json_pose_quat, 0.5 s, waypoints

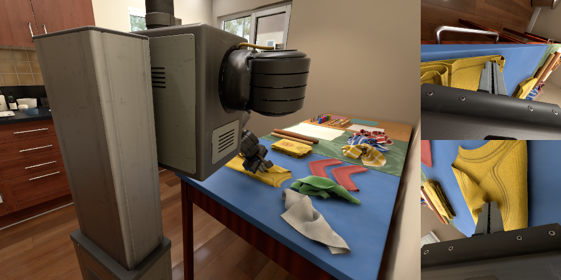R 462 -146 872, 65 -16 -74, -72 18 -67, 2. L 594 104 863, 65 -16 -75, 72 -18 67, 2. Base. Camera -308 -358 1266, 80 50 -33, 53 -85 2
{"right": {"position": [0.462, -0.146, 0.872], "rotation": [0.221, -0.576, 0.735, -0.282], "gripper": 0.002}, "left": {"position": [0.594, 0.104, 0.863], "rotation": [0.282, 0.736, 0.576, 0.218], "gripper": 0.002}, "base": [0.000, 0.000, 0.000]}

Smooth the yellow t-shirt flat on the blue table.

{"right": {"position": [0.461, -0.146, 0.872], "rotation": [0.220, -0.576, 0.735, -0.282], "gripper": 0.003}, "left": {"position": [0.585, 0.106, 0.863], "rotation": [0.283, 0.736, 0.576, 0.218], "gripper": 0.003}}
